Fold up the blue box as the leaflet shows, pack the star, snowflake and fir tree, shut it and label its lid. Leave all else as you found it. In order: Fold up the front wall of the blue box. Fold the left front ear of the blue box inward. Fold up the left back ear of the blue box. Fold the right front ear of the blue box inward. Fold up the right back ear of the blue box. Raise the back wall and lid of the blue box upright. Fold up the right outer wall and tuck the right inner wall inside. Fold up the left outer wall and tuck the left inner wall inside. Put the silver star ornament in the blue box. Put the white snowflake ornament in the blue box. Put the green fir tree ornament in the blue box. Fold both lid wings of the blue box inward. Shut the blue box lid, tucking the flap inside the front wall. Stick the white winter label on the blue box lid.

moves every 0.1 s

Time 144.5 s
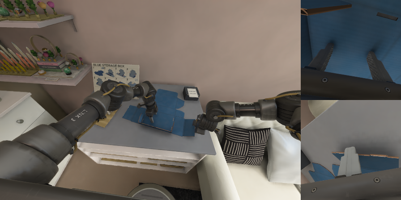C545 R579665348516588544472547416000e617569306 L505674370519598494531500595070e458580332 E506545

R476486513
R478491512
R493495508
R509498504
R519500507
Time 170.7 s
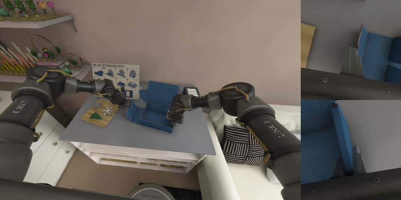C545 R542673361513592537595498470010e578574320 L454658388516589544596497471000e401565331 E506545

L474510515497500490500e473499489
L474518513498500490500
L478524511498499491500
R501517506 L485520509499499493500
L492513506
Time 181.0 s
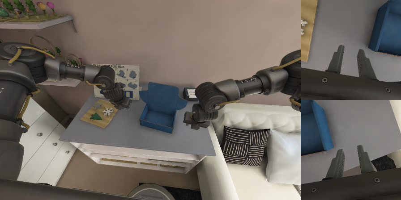C546 R556637331509595530595500470028e602541312 L458637362509595529595500470028e400543328 E506545

R500476499e501467498 L500476499e499469499
R500481500e500471499 L500481500e500472499
R501490501 L500490500
R500498501
hold
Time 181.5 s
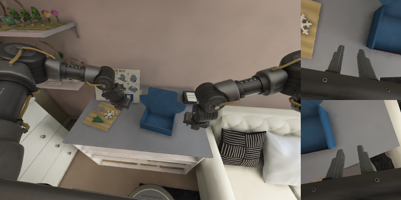C546 R557637331509595530595500470028e602543312 L458637362509595529595500470028e400545328 E506545

R500501500
hold
hold
B501500498
B509500486
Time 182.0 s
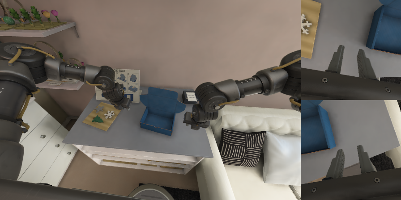C546 R556637331509595530595500470028e602542312 L458637362509595529595500470028e400544328 E506545

B520499468
L503502503 B529499453
R504504504 L505504505 B532499449
R504504503 B528499456
B518499470
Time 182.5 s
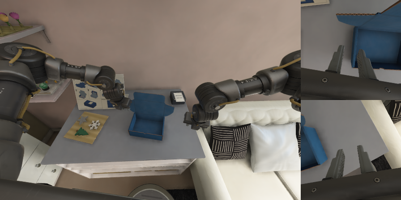C546 R556637330509595529595500470028e601542310 L458638361509595529595500470028e400544326 E506545

B505500485
L497497494 B496500483
B492500467
B490500452
L506502503 B489500449
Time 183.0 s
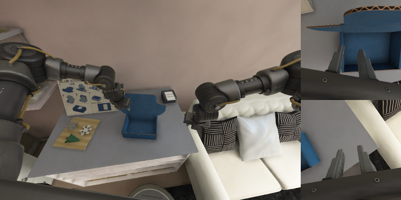C545 R558636331510595530596500470028e606543314 L460637362510595529595499470028e404544330 E506545

B491500459
B496500478
L504503504
R500504506
hold
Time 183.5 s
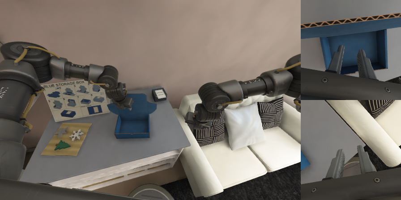C545 R559637332509595530595501470028e606543312 L461637363509595529595500470028e404544330 E506545

hold
L493499496
hold
hold
hold
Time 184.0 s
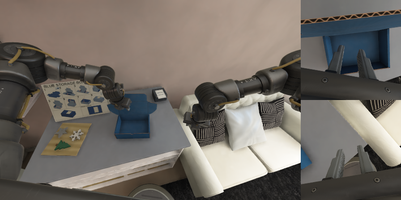C545 R557636331509595530596500470028e604543313 L459637362510595529595499470028e402544330 E506545

hold
hold
R494507501500497500500 L489507497499503502540
R479512499500493500500 L471513491499506503540
R461517498500488500500 L449521485499509505540
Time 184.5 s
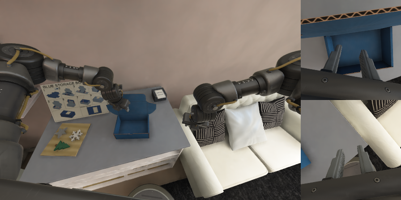C546 R553639331508595530597501474028e598544313 L453639360508596528594502467045e395545327 E506545

R449520497500485500500 L435526482498511505540
R445521496500484500500 L429528480498512506530
R451522496499485500500 L432527479498513506500
R464518498500487500500e468506508 L437526479498513507500e452515463
R477515500500491501500e475501505 L439526482498513508500
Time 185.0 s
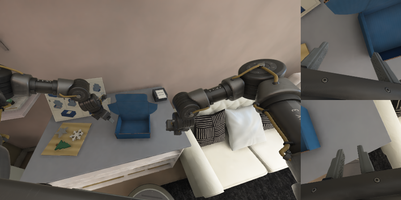C545 R533648330501595531600499498028e586554321 L425651351505597524585509448089e377553315 E506545

R491510502500495501500 L439526485497514507500e453517454
L439523489497516507500
L437520492496518506500
L438516496495520505500
L437514499493523505500
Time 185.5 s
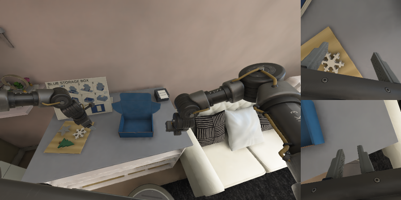C545 R538649334501595532600499503028e600557325 L400662349502598519566513426089e373560306 E506545

L438512502493524505500
Re458484509 L439511504492525504500e472508456
L440510505492525504500
R510507510 L438510504492525504500
L436511502493523503500
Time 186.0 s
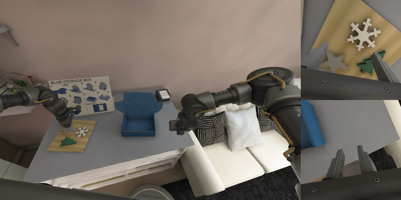C544 R544650336500595532600502497028e610559326 L372668351501600506529506405089e375562304 E506545

L443512499494519502500
L456510498496515501500
L476507498498509501500
hold
L504503501
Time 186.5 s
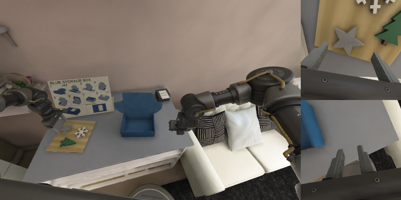C544 R543649336500595532600501497028e610558326 L352671350500600501508501400089e376564305 E506545

L507503502499499500500
hold
hold
L509518502498499499500
L508533501498498499500
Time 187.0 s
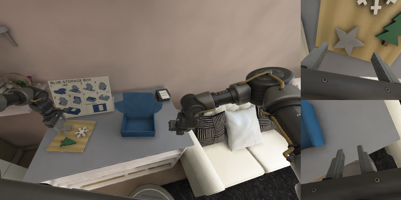C544 R543650336499595532600502497028e610559326 L353671351499600501508501400089e377565307 E506545

L507541500498498499500
L505537501
L506524500499499499500
L506511500
hold
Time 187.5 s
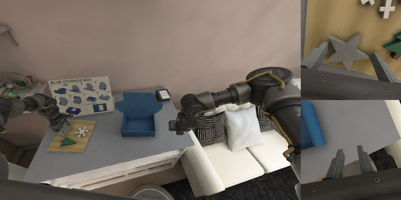C544 R543650336499595532600502497028e611559326 L354684351500600499509499400089e383574311 E506545

L506503499500499499475
hold
hold
hold
hold
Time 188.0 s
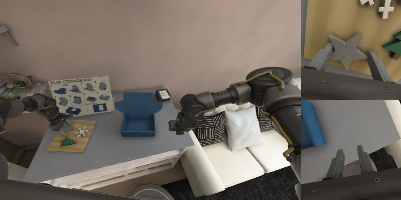C544 R543650336499595532600502497028e611559326 L354684351500600500509500400071e382573311 E506545

hold
L505491500499499499492
L506478499
L514474500
R509503508 L527480500
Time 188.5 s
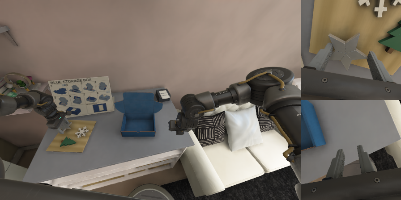C544 R543650336500595532600502497028e611559326 L355677351500600500509500400071e379568309 E506545

L545487503
L560491506499500500500
L570492508
L573492508498501499500
L572491508
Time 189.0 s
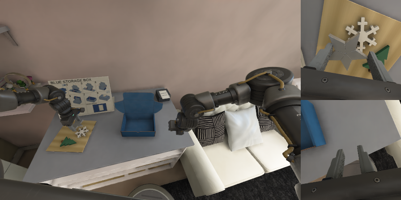C544 R543650336499595532600502497028e611559326 L381670352500600500509500400071e381564311 E506545

L571490509499501499500e491494490
L570490509e491493490
L570490509499501500500e492494492
L569491509499501500500e493495494
L569491510499502500500e493495494
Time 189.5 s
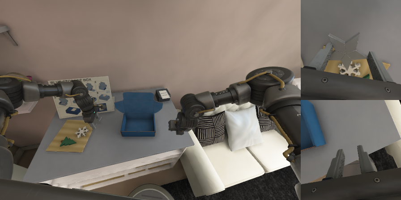C544 R543649336500595532600501497028e611558326 L415664355500600500508500400071e395563324 E506545

R509503509 L568492510e494494496
L568495510e495495497
L569497511
R507502508498494499500 L570499511500502500500
L570502511
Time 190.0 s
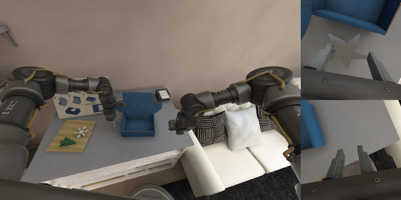C544 R543649336499595532600501497028e609558326 L443661357500600499507499400071e415564336 E506545

L570504510500503500500
L568504510
L566505509
L562505509
L558505508
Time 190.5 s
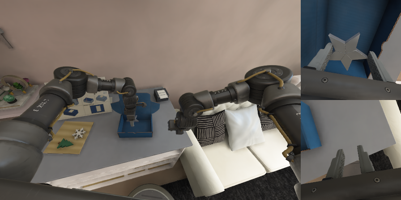C545 R538650334499595531600501501028e598557322 L474662357500600499505499400071e432568339 E506545

R489500499 L544504508e511493502
L527503505
L507500500
L494498495
L493498494
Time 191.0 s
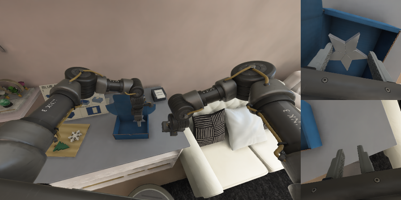C546 R527650329499595530600501503028e578555320 L479662355500600499505499400071e429568335 E506545

L502500496
L509502500500501501500
hold
hold
L508515505
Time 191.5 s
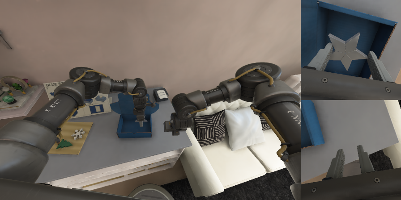C545 R533649332500595531600500502028e591556323 L486662357501600500504500400071e442568339 E506545

L506528504
L503542502
L500546501500501501500
L496543499
L493532497
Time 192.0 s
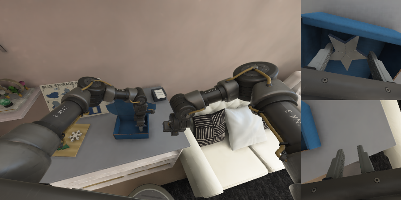C546 R527650329498595530600501502028e578555319 L480679353498600498503498400071e434579332 E506545

L491522497
R494499497 L495516498501500499511
L501510501
R507503502 L506505502
L507504502
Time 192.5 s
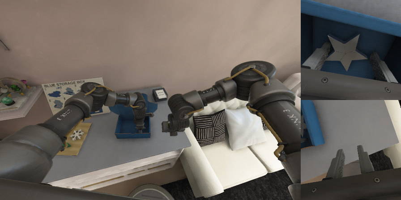C545 R529649330499595531600500503028e583555322 L482686354500600500503500400082e440584333 E506545

hold
hold
hold
hold
hold
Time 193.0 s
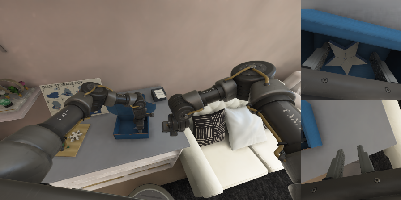C546 R527650329498595530600501503028e578555320 L480686353499600500503500400082e435583331 E506545

L498501499
L500493499
R504502501500500500500 L501479500
L499462500500499500500
L494449498
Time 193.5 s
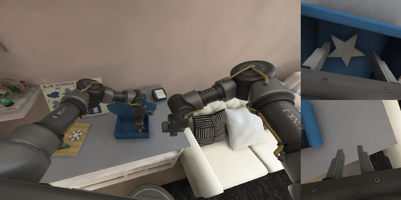C546 R527650329499595531600500503028e578555320 L479678353499600500503500400082e432578333 E506545

L488449496500499499505
L483458496500499499500
L473475495
L459488495499498500500
L445497495499497501500
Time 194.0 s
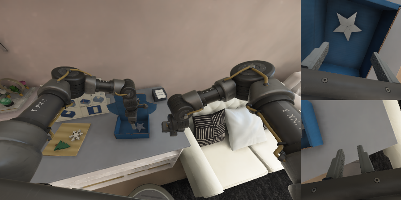C546 R527650329499595531600500503028e578555320 L468660351501600500505500400087e417566334 E506545

L436500494500496500500
L432501493500497500500
L431501492500497500500e441487477
L433501493499497500500
L434502493499496500500
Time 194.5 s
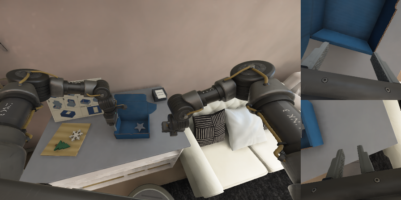C546 R527649329499595531600500503028e579555321 L437660347501600500511500401087e389563324 E506545

L433504493500496501500
L434506492500495501500
L434508492500495500500
L433511491500494500500
L435514491500493500500e465495464
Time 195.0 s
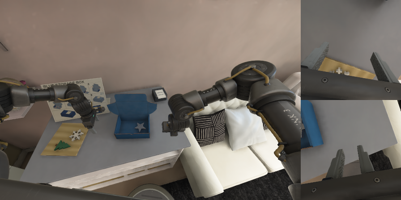C546 R528649329499595531600500503028e581555321 L404663343501600500519500402087e368563308 E506545

L436515491500493501500e470496466
L437515491500493501500
L438515491500493501500
L446513493499493501500
L460509496499495501500
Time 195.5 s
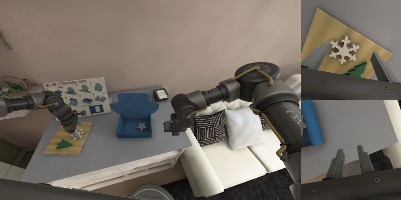C545 R533649332500595531600499503028e591556324 L378670341501600500530500405087e365565299 E506545

L478505500500497501500
L495501503
hold
hold
hold
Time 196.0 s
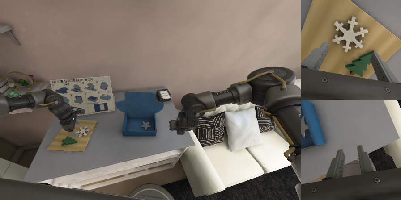C544 R545649337501595532600500497028e614559327 L383672345501600501533501405087e379565307 E506545

L515507510498500501500
R506503508 L511518509498499501500
L508526507
L504528505498500500500
L501527503
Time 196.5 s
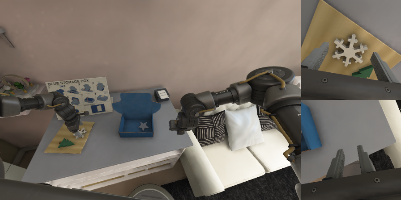C545 R541650335499595531600501498028e604558323 L381678345498600499533499406087e374569307 E506545

L498524500
L497516499
hold
hold
L501502500500500500475
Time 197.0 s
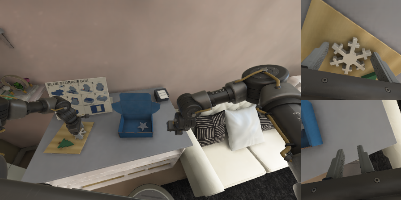C545 R538650334500595531600500503028e600557324 L379684345499600499533499405087e375573307 E506545

hold
hold
hold
L507500504
hold
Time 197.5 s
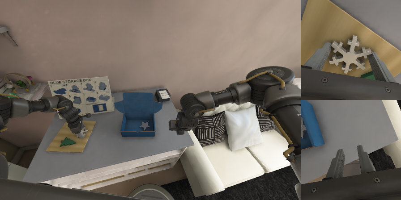C544 R544649336501595532600500497028e611558326 L385684347499600499533499405079e383573312 E506545

hold
hold
hold
R507503508
hold
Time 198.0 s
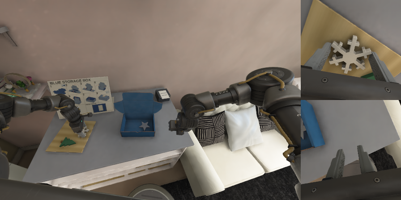C544 R543650336499595532600502497028e609559325 L386683348498600499532500405079e382572312 E506545

hold
L500505501
L501506502
L502505502
hold
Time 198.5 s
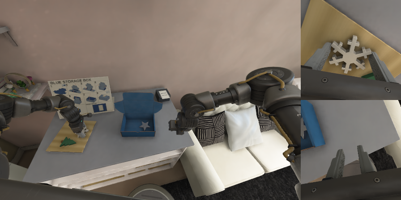C544 R543650336500595532600501497028e610559326 L386684348499600499532499405079e383573313 E506545

hold
R509504509
L504503503499499500514
hold
hold
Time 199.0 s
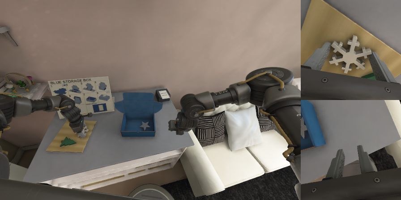C544 R543650336499595532600502497028e610559326 L386684348499600499533499406088e384573313 E506545

hold
hold
hold
L503500501
L501488500
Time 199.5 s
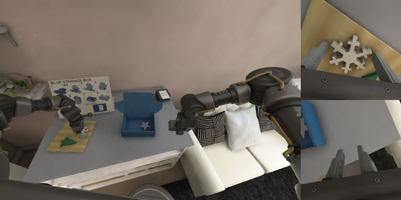C544 R543650336499595532600502497028e611559326 L386684348499600499533500406093e384573313 E506545

R509503509 L498476499500500499500
L497471499
L498475499
L501486501
L503496502
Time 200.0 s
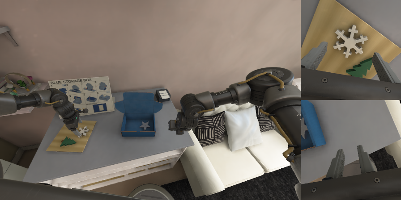C544 R543650336499595532600502497028e611559326 L384672347499600500533500406093e379566309 E506545

R509504509498493498500
R508504509
hold
R508503508498493499500
hold
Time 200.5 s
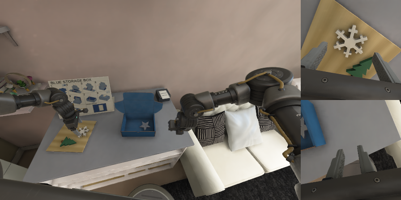C544 R543650336499595531600501498028e611559326 L384672347499600500533500406093e379566309 E506545

hold
L504502503
R508503508499493498500 L505502504
L505502504
R508503508
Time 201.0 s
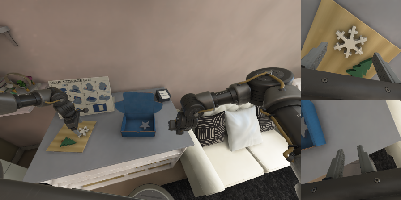C544 R543650336499595532600502499028e611559326 L385671347499600500533500406093e379566309 E506545

hold
R509503508498493498500
hold
L502510502499500499494
L500523502e482507475
L499533502499500499500e485512478
